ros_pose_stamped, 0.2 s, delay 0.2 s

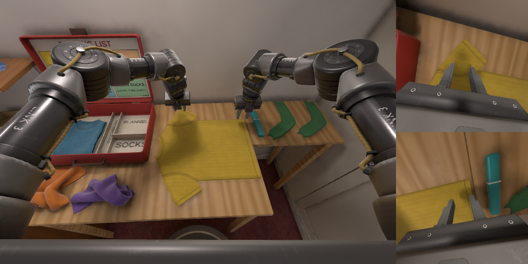R 665 -219 66, 6 1 -100, 3 -100 0, 35. L 690 90 93, 35 2 -94, 4 -100 0, 35. Base. Head 0 52. Camera 125 0 627, 62 0 -79, 0 -100 0
right_pose: {position: {x: 0.6646, y: -0.2194, z: 0.0655}, orientation: {x: -0.999, y: -0.017, z: -0.032, w: 0.002}}
right_gripper: {position: 0.0353}
left_pose: {position: {x: 0.6901, y: 0.0904, z: 0.0925}, orientation: {x: -0.984, y: -0.019, z: -0.176, w: 0.005}}
left_gripper: {position: 0.0345}
base: {forward: 0.0000, left: 0.0000, turn_left: 0.000}
head: {pan: 0.002, tilt: 0.906}

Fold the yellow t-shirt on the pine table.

right_pose: {position: {x: 0.6777, y: -0.2193, z: 0.0525}, orientation: {x: -0.999, y: -0.017, z: -0.027, w: 0.002}}
left_pose: {position: {x: 0.7241, y: 0.0832, z: 0.0695}, orientation: {x: -0.983, y: -0.019, z: -0.183, w: 0.005}}
base: {forward: 0.0002, left: 0.0000, turn_left: 0.000}
